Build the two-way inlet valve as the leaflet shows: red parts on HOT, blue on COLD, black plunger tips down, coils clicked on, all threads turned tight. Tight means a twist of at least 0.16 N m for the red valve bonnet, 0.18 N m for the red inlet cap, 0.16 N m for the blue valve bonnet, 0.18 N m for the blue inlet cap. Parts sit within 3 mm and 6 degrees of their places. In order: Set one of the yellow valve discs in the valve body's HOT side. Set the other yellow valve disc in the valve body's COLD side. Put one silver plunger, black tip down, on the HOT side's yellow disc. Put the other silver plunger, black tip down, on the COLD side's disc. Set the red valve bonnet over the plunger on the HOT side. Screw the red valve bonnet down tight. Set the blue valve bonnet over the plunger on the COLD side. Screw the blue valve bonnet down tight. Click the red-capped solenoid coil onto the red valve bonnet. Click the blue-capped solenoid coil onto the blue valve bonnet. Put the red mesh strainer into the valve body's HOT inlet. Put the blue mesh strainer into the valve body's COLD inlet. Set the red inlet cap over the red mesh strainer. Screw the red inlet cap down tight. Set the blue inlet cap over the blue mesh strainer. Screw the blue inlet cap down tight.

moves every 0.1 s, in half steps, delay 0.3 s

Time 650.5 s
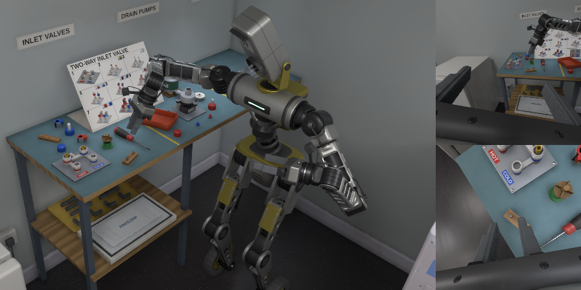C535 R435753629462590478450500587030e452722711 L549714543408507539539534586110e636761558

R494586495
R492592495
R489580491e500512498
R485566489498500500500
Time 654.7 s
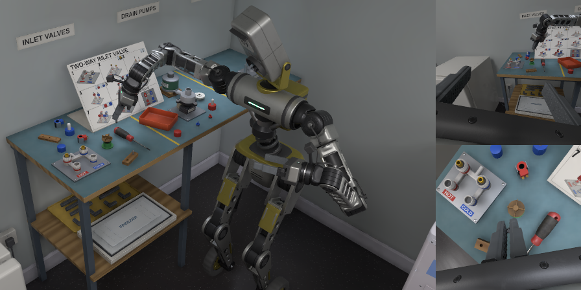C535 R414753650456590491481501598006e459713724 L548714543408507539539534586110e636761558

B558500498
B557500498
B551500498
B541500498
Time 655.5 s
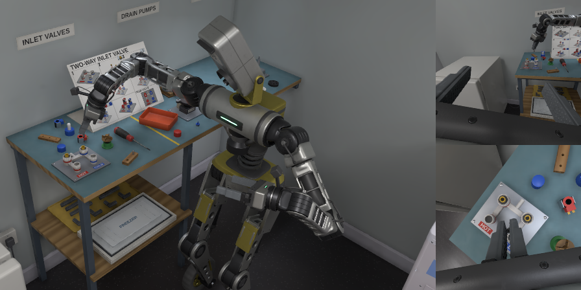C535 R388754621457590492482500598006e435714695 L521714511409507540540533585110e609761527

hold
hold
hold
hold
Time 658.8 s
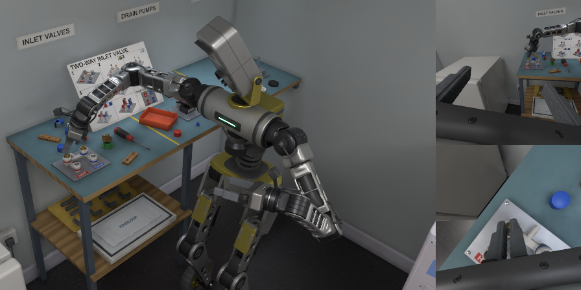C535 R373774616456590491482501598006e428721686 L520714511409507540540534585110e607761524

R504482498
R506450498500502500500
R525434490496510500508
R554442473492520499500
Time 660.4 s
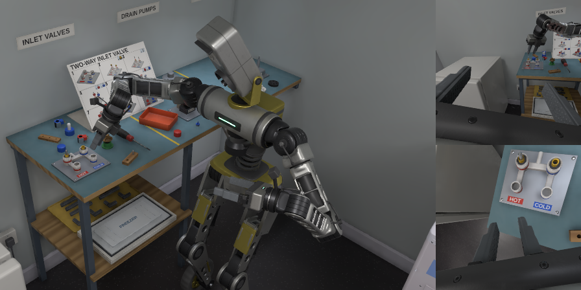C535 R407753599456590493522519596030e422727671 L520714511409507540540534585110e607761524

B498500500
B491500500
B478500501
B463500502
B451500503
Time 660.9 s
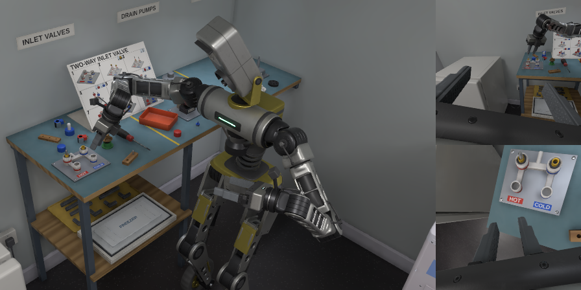C535 R408754600457590493522518596030e423727672 L521714511409507540540533585110e608761525

B443500503
B442500503
B446500502
B454500502
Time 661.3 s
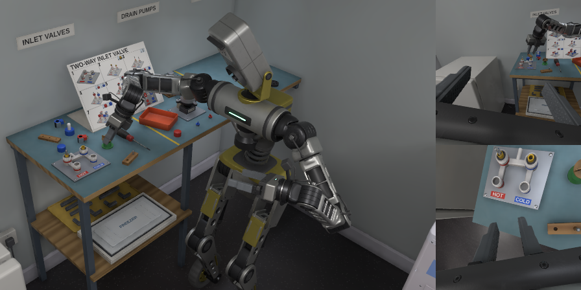C535 R418753612457590493522518596030e431727681 L532714524408507540540534585110e617761535

B466500502
B482500501
hold
hold
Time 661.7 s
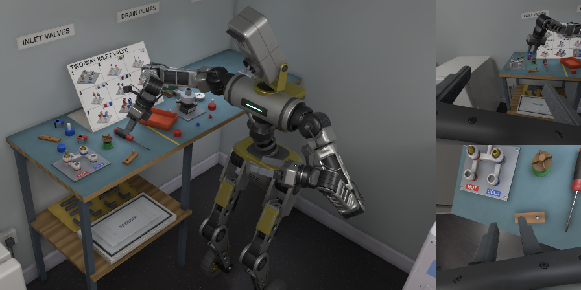C535 R434753629456590492521519596030e448727701 L548714542408507539539534586110e635761557

hold
hold
hold
hold
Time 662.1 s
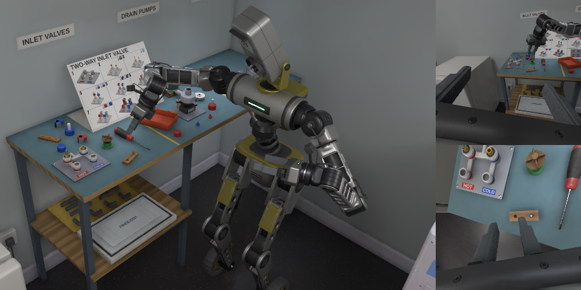C535 R434753630457590492521518596030e448727702 L549714542408507539539533586110e636761557

R505532512508476501500
R510564525516450503500
R511584535520436504500
R511590533521434506500
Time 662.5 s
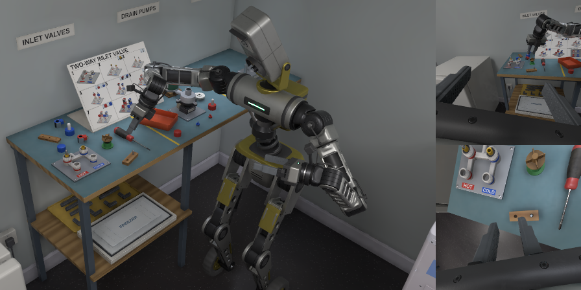C535 R434754630457590492519518596030e448727702 L549714542408507539539533586110e636761557

R502584520516450505500
R491570507510470503500
R482556499
R484542495500496500500
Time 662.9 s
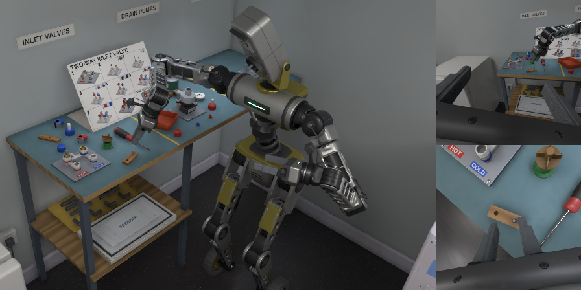C535 R437772637458590486474503596030e454722715 L549714543408507539539534586110e636761558

R490524497
R496508498
hold
hold
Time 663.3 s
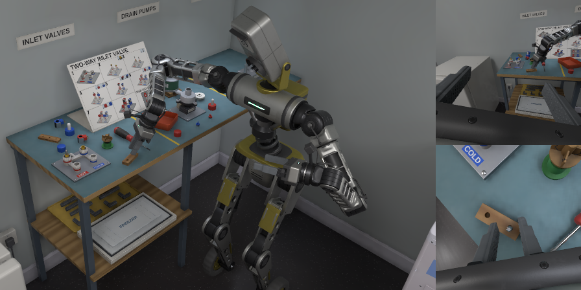C535 R433783636459590485465500594030e455724716 L549714543408507539539534586110e636761558

hold
hold
R500500498
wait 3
R500498500
R500496502500500500470
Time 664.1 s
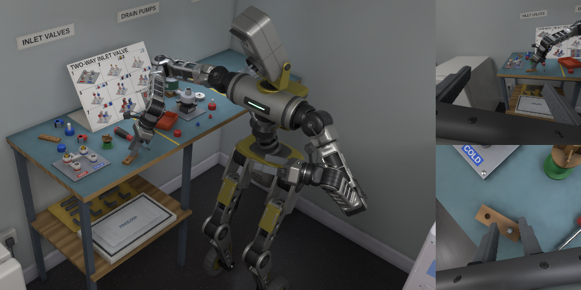C535 R433784636459590485465500594030e455724716 L549714543408507539539534586110e636761558

hold
hold
hold
R498496500
R496466500
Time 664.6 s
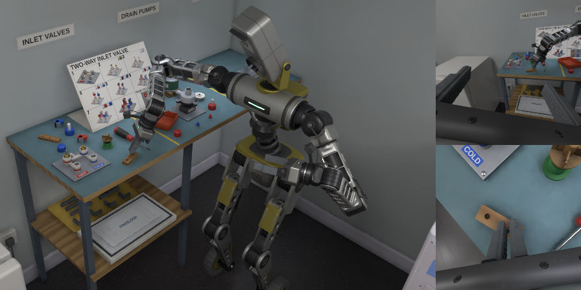C535 R433783636459590485465500594006e455724716 L549714543408507539539534586110e636761558

R488434499
R462426497
R432432498
R413440497
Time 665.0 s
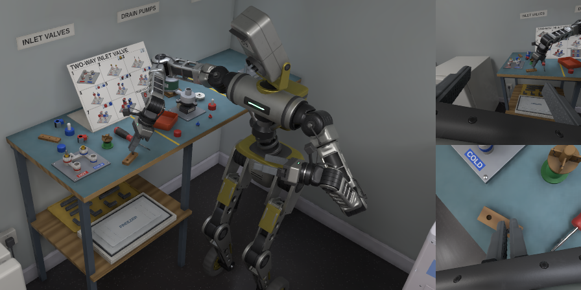C535 R433778636459590484465500594006e455723717 L549714543408507539539534586110e636761558

R409444497
R409448495
R411452497
R428460498
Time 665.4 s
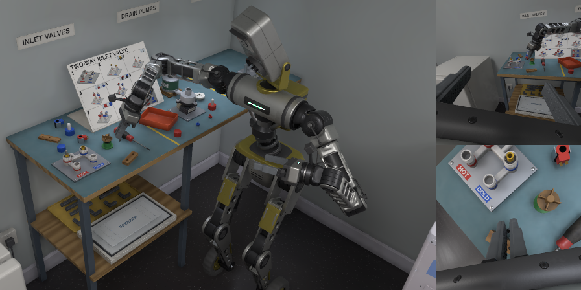C535 R418764636459590485465500594006e454721715 L549714543408507539539534586110e636761558

R448470498
R472484498
hold
hold
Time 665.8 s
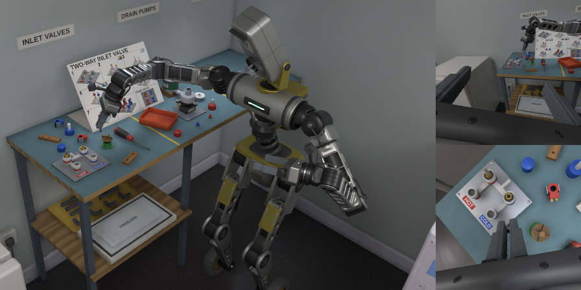C535 R401755635459590485465500594006e451724708 L549714543408507539539534586110e636761558

hold
hold
R479520494
R457540486
R444554479
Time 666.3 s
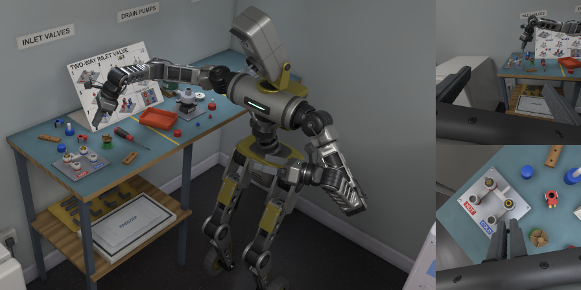C535 R399753635459590485465500594006e450724706 L549714543408507539539534586110e636761558

R444554481
R459548487
R477538492e497506486
R492522497
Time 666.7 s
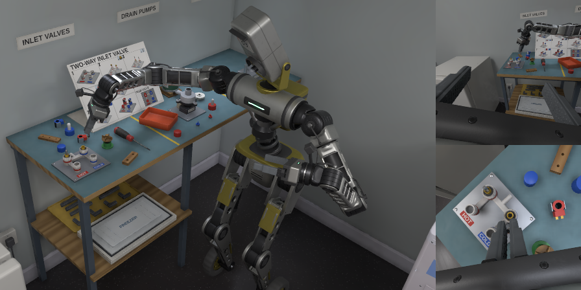C535 R388763631459590485465500594006e448729699 L549714542408507539539534586110e636761558

hold
R500500500
hold
hold
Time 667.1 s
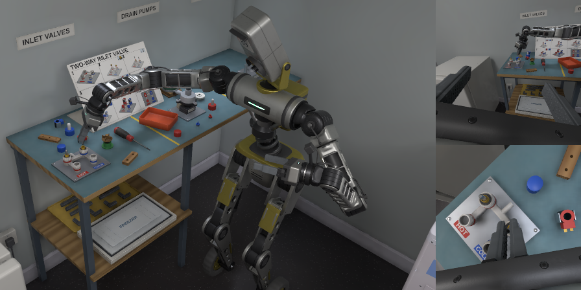C535 R385769630458590485465500594006e448730698 L549714543408507539539534586110e636761558

R500506500
R500512500
R500516500
R500518500
R500518500
R500516500
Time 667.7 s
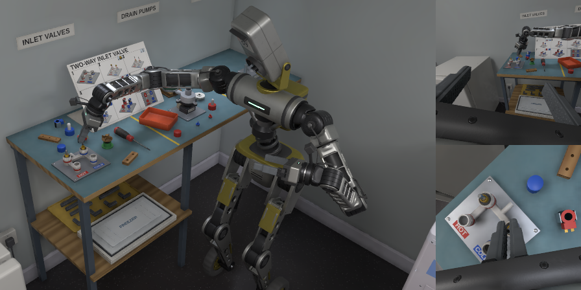C535 R385770630458590485465500594006e448730698 L549714543408507539539534586110e636761558

hold
hold
R500502500
hold
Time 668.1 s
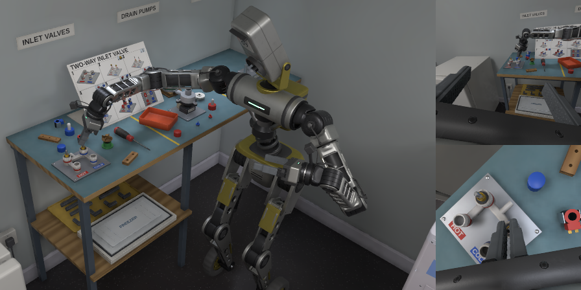C535 R385774630458590485465500594006e448731698 L549714543408507539539534586110e636761558

R500502500500500498516
hold
R500500500500500500500
hold
R502482500
R506452498500498500500
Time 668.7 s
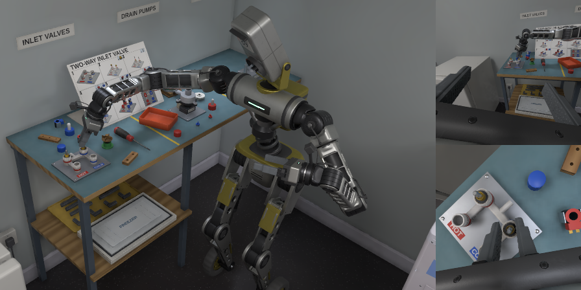C535 R385774630459590485465500594022e448731698 L549714543408507539539534586110e636761558

R527436490500494500540
R560448477500490498500
R586468467500486498500
R595480464500484498500
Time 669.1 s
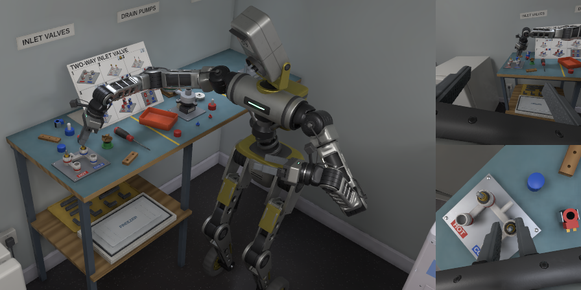C535 R386767630459590484464500593022e448729698 L549714543408507539539534586110e636761558

R599486464500484498500
R599486464498484496500
R599486464498484496500
R599488464498484498500
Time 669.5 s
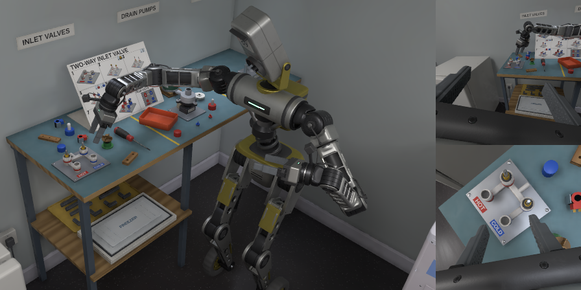C535 R402761624461590480456501590062e448728700 L549714543408507539539534586110e636761558

R599488462498484498500
R599486462498482498500
R597486464498482498500
R596488466498484498500
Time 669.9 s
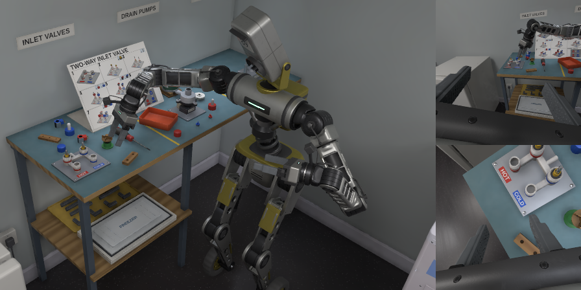C535 R423758616465590475446502584062e448729699 L549714543408507539539534586110e636761558

R584488469498486500500
R566490474500488500500
R543494484
R517498493
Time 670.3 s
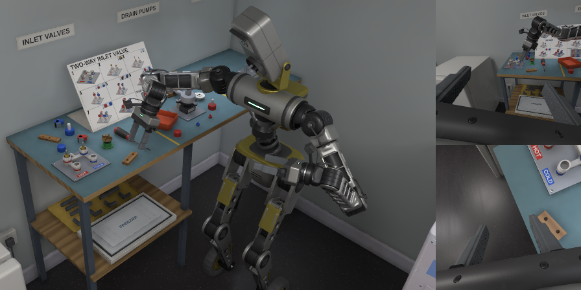C535 R447755608470590469435504576062e446732689 L549714543408507539539534586110e636761558

hold
hold
hold
hold
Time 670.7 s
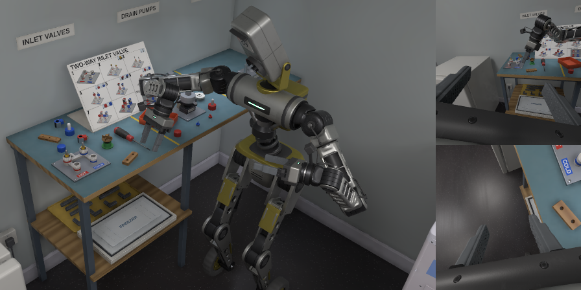C535 R455753605471590468432504573062e446733684 L549714543408507539539534586110e636761558

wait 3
B499500497
B492500489
B483500477
R502500506498500500500 L500498504 B473501464
B465502453
